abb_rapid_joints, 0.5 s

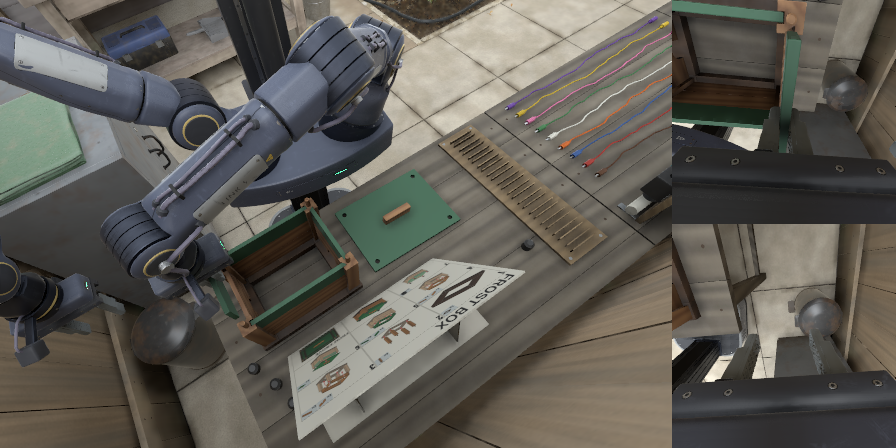R joints 80 21 48 100 -39 59 -26, 340 -500 200, 0 0 -100, 17 -99 0, 56. L joints -44 73 26 50 -28 82 78, 371 -270 234, -14 -2 -99, 17 -99 0, 8. Torso joints 582. Base. Camera 646 -93 777, -46 11 -88, 39 92 -9
T_ROB_R: MoveAbsJ [79.6,21.4,48.3,100.3,-38.6,58.7,-26.0], vmax, fine, tool0;
T_ROB_R: g_MoveTo 56.4;
T_ROB_L: MoveAbsJ [-44.1,72.5,26.3,50.2,-28.4,82.5,78.0], vmax, fine, tool0;
T_ROB_L: g_MoveTo 8.5;
Set_torso [582.0];
Set_base [0.0,0.0,0.0];

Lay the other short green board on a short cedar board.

T_ROB_R: MoveAbsJ [79.6,21.4,48.4,100.2,-38.5,58.7,-26.0], vmax, fine, tool0;
T_ROB_L: MoveAbsJ [-43.2,72.8,27.5,52.0,-30.3,80.9,78.4], vmax, fine, tool0;
T_ROB_L: g_MoveTo 0.5;
Set_base [-0.2,0.0,0.0];
